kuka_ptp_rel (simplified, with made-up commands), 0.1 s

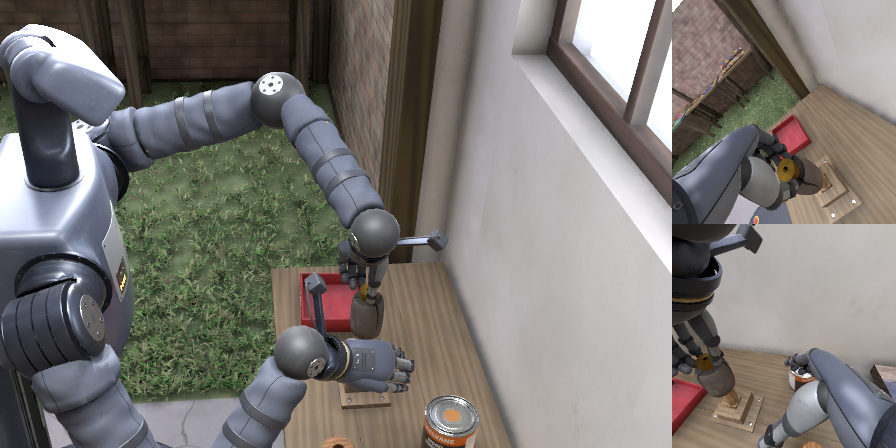R joints 20 19 -10 128 36 -89 51, 502 -114 207, 7 61 -79, 99 -11 0, 96, tips 15 -12 123, 21 106 124, 4 106 125, -13 107 122, -28 104 102. L joints 109 0 -114 77 100 -106 154, 531 35 229, -1 0 -100, -8 -100 0, 28, tips 15 -25 124, 21 -68 126, 3 -66 125, -12 -60 122, -27 -62 109. Torso joints 528. Base. Camera 294 -1014 1117, 13 81 -57, 99 -13 4

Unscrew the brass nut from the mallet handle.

L: PTP_REL {A1 0.54, A2 1.07, A3 0.10, A4 3.17, A5 -2.78, A6 1.87, A7 -3.85}
L: GRIP(34.3)
L: SET_thumb({thumb_x -0.2, thumb_y 1.7, thumb_z 0.0})
L: SET_index({index_x -0.1, index_y -1.9, index_z 0.1})
L: SET_middle({middle_x 0.0, middle_y -1.6, middle_z -0.1})
L: SET_ring({ring_x 0.0, ring_y -1.7, ring_z 0.0})
L: SET_little({little_x 0.0, little_y -1.7, little_z 0.0})
